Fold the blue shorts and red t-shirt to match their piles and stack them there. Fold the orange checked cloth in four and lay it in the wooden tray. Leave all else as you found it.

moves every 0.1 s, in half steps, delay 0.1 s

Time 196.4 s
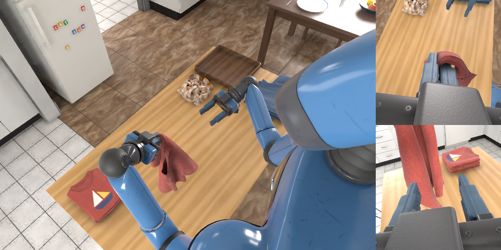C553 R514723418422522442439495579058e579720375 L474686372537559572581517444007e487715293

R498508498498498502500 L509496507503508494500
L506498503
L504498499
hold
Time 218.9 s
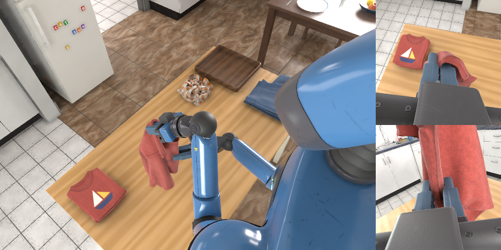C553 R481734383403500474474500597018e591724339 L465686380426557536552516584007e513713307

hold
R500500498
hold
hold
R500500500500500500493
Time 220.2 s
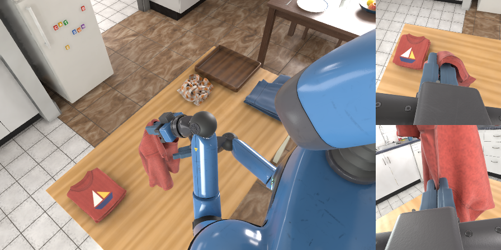C553 R481734383403500474474500597006e591724339 L465686380426557536552516584007e513713307

hold
hold
hold
hold
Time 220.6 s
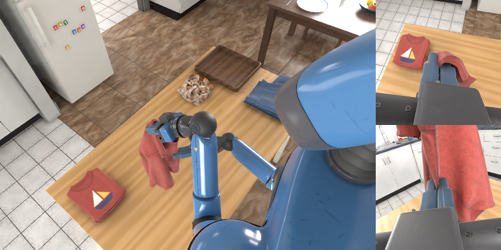C553 R481734383403500474474500597006e592724339 L465686380426557536552516584007e513713307

hold
hold
hold
hold
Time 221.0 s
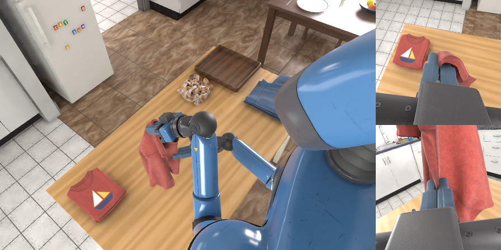C553 R481734382403500474474500597006e592724339 L465686380426557536552516584007e513713307

hold
hold
hold
hold
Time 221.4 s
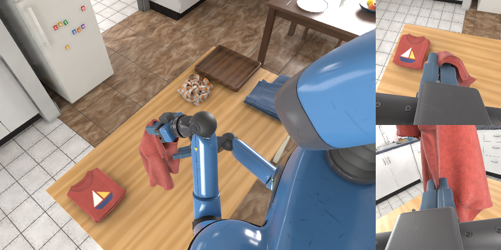C553 R481734383403500474474500597006e592724339 L465686380426557536552516584007e513713307

hold
hold
hold
hold
hold
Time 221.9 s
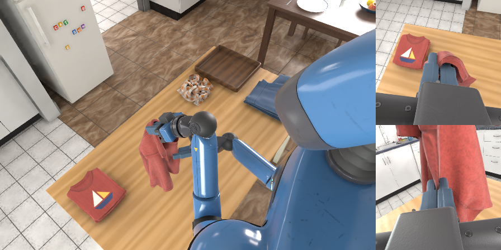C553 R481734383403500474474500597006e592724339 L465686380426557536552516584007e513713307

hold
hold
R502498500 L500500498498502500500
R502496502502500498500 L499502496496506501500
R503492505505500497500 L495502491492510501500
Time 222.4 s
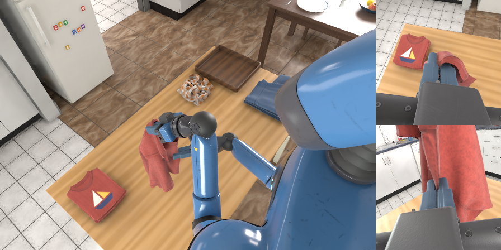C553 R481733383403500474474500597006e592724339 L465686380426557536553517583007e513713307

R505490505507502495500 L493502489488514500500
R505490505507502493500 L493502489488516502500
R505488507507502493500 L495504489490516503500
R505486507509502495500 L495504489490516503500
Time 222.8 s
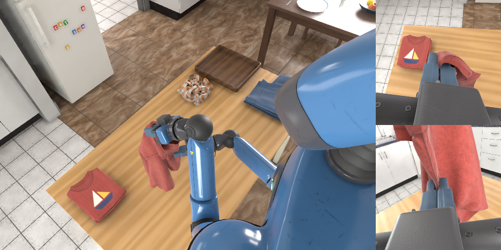C553 R482732384403505475475497597006e592724338 L464687378429559538561524576007e511714305

R505486507509500493500 L494504487488516502500
R505486507509500491500 L494504487488514502500
R505484507511502493500 L493504489490516503500
R505484507511502493500 L493504489490516503500
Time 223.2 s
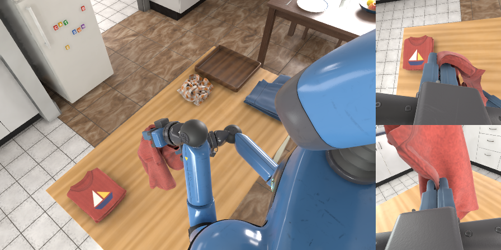C553 R483729385404512476475491596006e592724338 L463688375433561541569531565007e510715303

R505484505509502491500 L494504487490516503500
R505484505511500492500 L494506487489518505500
R507484507511500492500 L492506485489518505500
R507482509511502492500 L492504485489516505500
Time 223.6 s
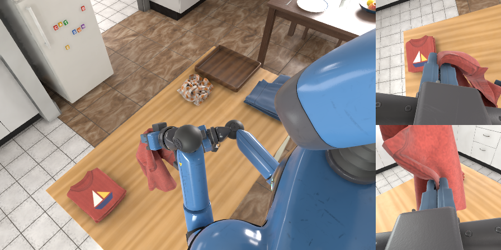C553 R485725387404520479475485596006e592724338 L461689372437563545576538553007e508717300

R505480509513502492500 L494504487489516505500
R505480509514502490500 L494506487491518505500
R505478509514502490500 L492506485491518505500
R505476509514502490500 L492506485491518505500
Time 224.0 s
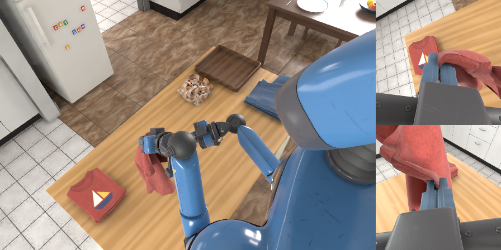C553 R486721389406529482475477594006e591724340 L459690369441565548581544539007e506718297

R505476511516502488500 L492506485491518505500
R505474511518502488500 L492506485491518507500
R505474511516502488500 L492506485491518507500
R503474510516502488500 L492506483491518507500
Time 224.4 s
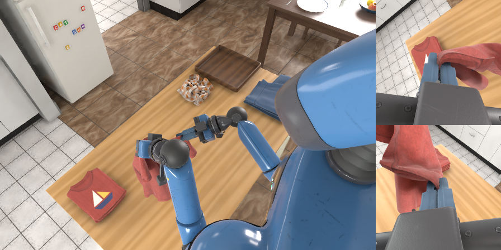C553 R487716391409539488474468591006e588725342 L458692366445566552583550524007e505719293

R503474510518502488500 L492506483491518507500
R503472510520502487500 L492506485491518507500
R503474510520502487500 L492506483491518507500
R501474508518502486500 L492506483491520507500
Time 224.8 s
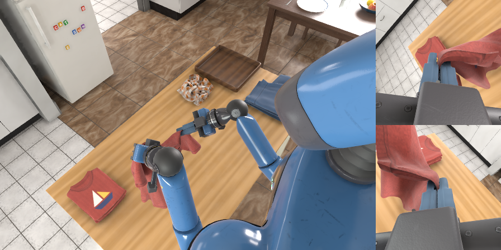C553 R488710393413549495472458586006e584725347 L456693362449567555583556508007e504720289

R501476508520502485500 L492506483491518507500
R501476508520500485500 L492506483493518505500
R501478508520500485500 L492506483493518505500
R499478506523500483500 L492506483491518507500
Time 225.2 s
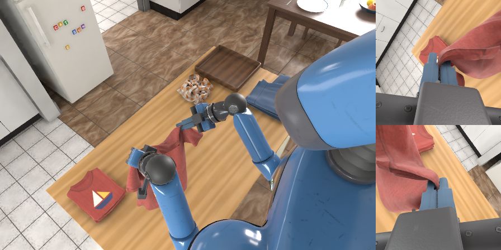C553 R488704395419558504468449580006e578724352 L454695359454568557580560492007e503721286

R499478506523502483500 L492506483491518507500
R499478506525502481500 L492504483493518505500
R499478506525500481500 L492504483493516505500
R497484506518500484500 L494504485493514505500
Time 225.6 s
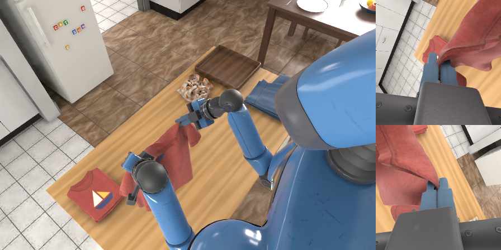C553 R488700397427567516461440570006e570723357 L452696355459570559575562478007e502721283

R497488504514500490500 L497502492495510503500
L499500496
L500500498500502500500
hold
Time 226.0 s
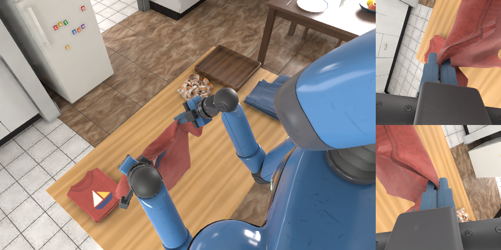C553 R488697398433571524455437563006e565721359 L451697352462571560571563470007e501722282

hold
hold
L500500500
hold
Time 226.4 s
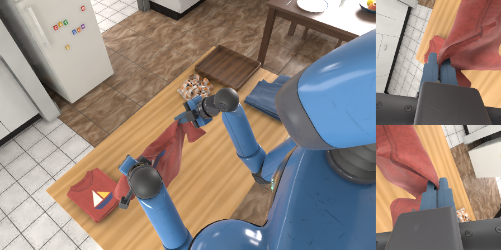C553 R488697398433570523456437563006e565721359 L451697352462571560571563470007e501722282

hold
hold
hold
hold
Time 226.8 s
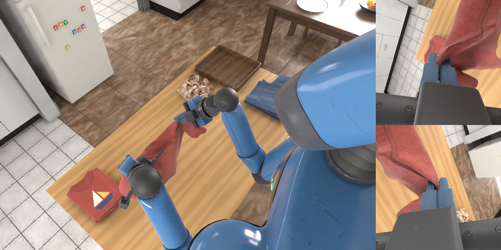C553 R488697398433570523456437563006e565721359 L451697353462571560571563470007e501722282

hold
hold
hold
hold
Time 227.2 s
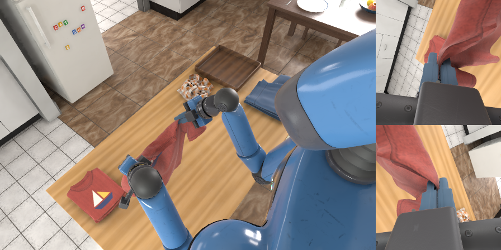C553 R488697398433570523456437563006e565721359 L451697352462571560571563470007e501722282

hold
hold
hold
hold
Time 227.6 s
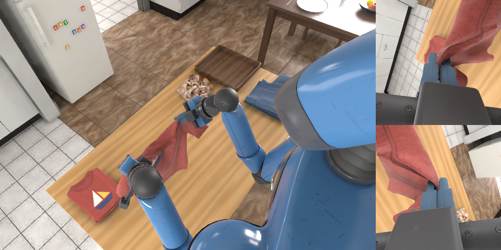C553 R488697398433570523456437563006e565721359 L451697352462571560571563470007e501722282

hold
hold
hold
hold
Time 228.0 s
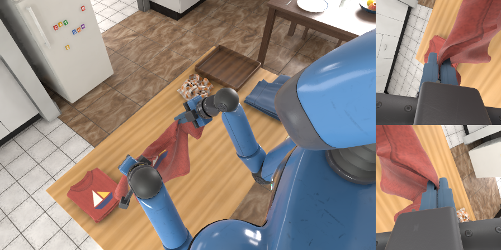C553 R488697398433570523456437563006e565721359 L451697352462571560571563470007e501722282

hold
hold
hold
hold
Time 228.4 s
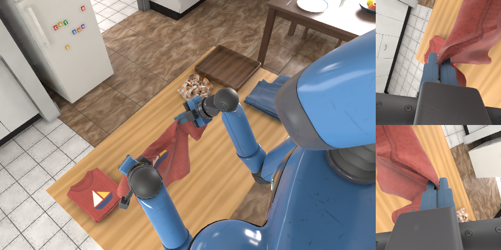C553 R488697398433570523456437563006e565721359 L451697352462571560571563470007e501722282

hold
hold
hold
hold
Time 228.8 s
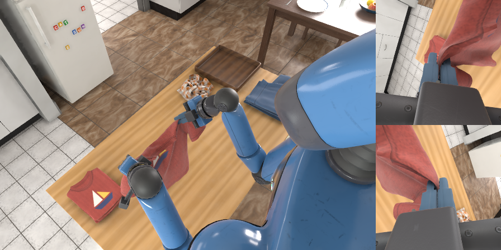C553 R488697398433570523456437563006e565721359 L451697352462571560571563470007e501722282

hold
hold
hold
hold
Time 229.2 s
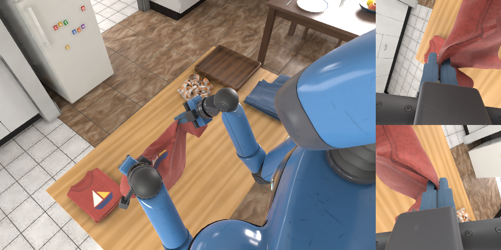C553 R488697398433570523456437563006e565721359 L451697352462571560571563470007e501722282

hold
hold
hold
hold
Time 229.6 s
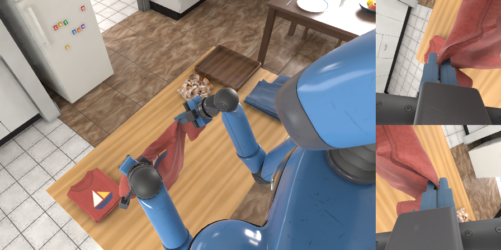C553 R488697398433570523456437563006e565721359 L451697352462571560571563470007e501722282

hold
hold
hold
hold
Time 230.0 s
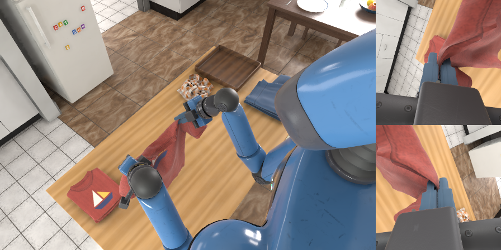C553 R488697398433570523456437563006e565721359 L451697352462571560571563470007e501722282

hold
hold
hold
hold
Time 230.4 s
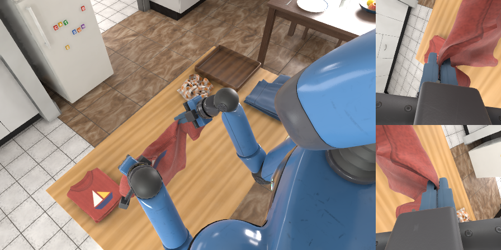C553 R488697398433570523456437563006e565721359 L451697352462571560571563470007e501722282

hold
hold
hold
hold
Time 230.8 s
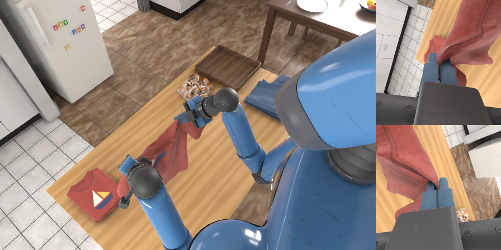C553 R488697398433570523456437563006e565721359 L451697352462571560571563470007e501722282

hold
hold
hold
hold
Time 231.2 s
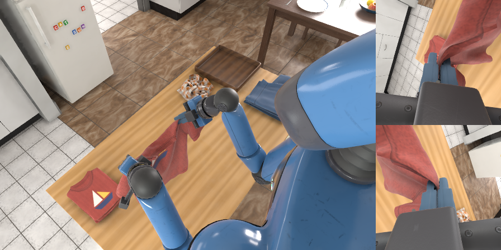C553 R488697398433570523456437563006e565721359 L451697352462571560571563470007e501722282

hold
hold
hold
B498498500
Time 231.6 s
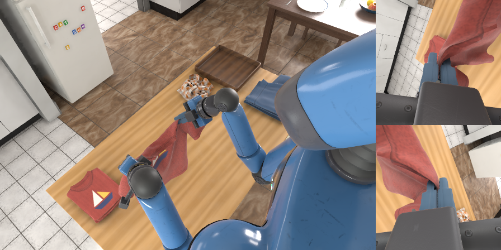C553 R488697398433570523456437563006e565721359 L451697352462571560571563470007e501722282

B494494500
B490488501
B486483501
B481478501
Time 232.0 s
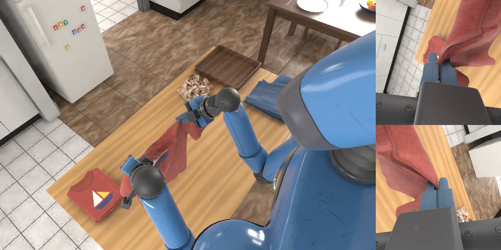C553 R490697398433571523455437563006e568721359 L454697353463571560572563470007e505722282

B477474501
B474470502
B472467502
B470465502
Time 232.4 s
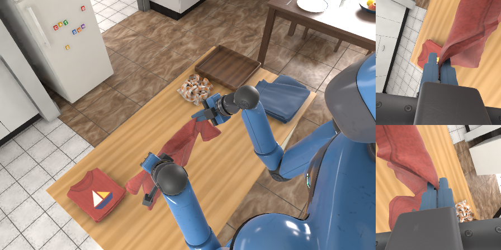C553 R505697400433571523455437563006e583721362 L469697355462571560571563470007e520722284

B468464502
B467463502
B468463501
B468463501
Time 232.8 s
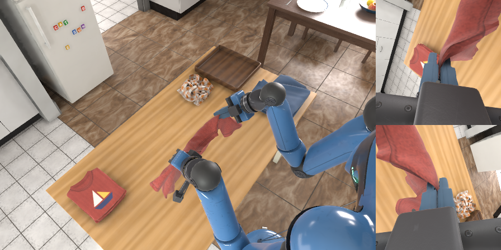C553 R526697403433571523455437563006e604721365 L490697357462571560572563471007e541722287

B469464502
B471467502
B474470501
B477474501
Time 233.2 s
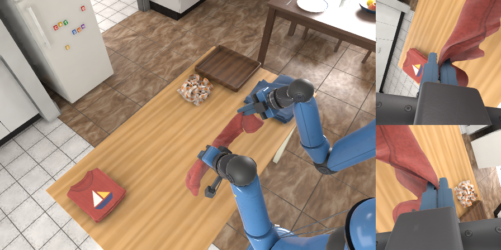C553 R547697406433570522455437563006e624721368 L511697360461571559572564471007e562722290

B480478502
B484482501
B489486500
B494492500
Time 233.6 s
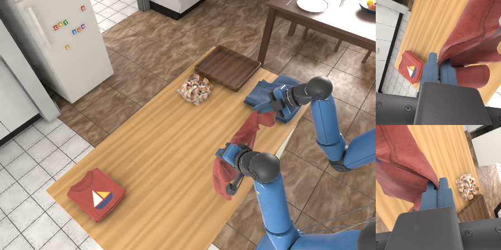C553 R560697408432570522454437562006e638721371 L525697362461571559572564471007e575722292

hold
hold
hold
hold
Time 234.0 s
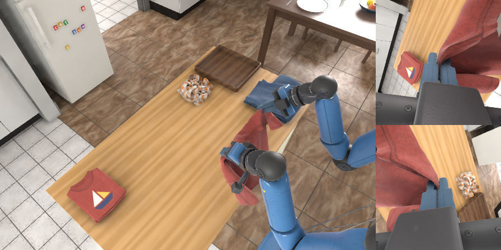C553 R562697409432570522454437563006e640721371 L527697363461571559572563471007e578722293

hold
hold
hold
hold
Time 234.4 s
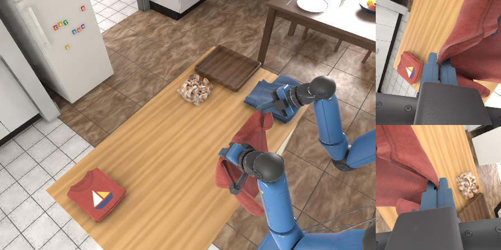C553 R562697408433570522454437562006e640721371 L526697362461571559572563471007e578722293

hold
hold
hold
hold
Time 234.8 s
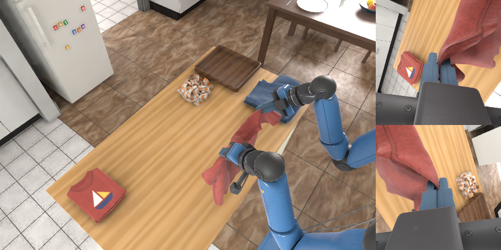C553 R562697408433570522454437562006e640721371 L526697363461571559572563471007e578722293

hold
hold
hold
hold
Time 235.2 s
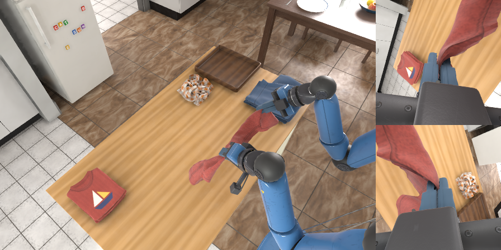C553 R562697408433570522454437562006e640721371 L527697363461571559572563471007e578722293

hold
hold
hold
hold
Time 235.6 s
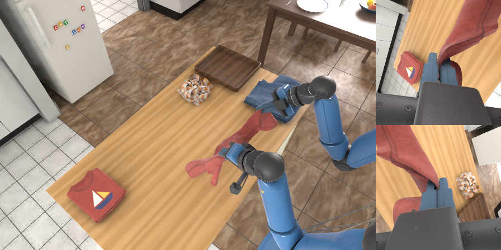C553 R562697408433570522454437562006e640721371 L526697363461571559572563471007e578722293

hold
hold
hold
hold
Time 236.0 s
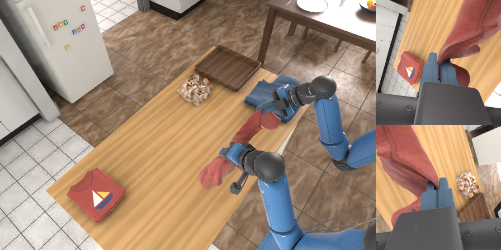C553 R562697408433570522454437562006e640721371 L527697363461571559572563471007e578722293

hold
hold
hold
hold
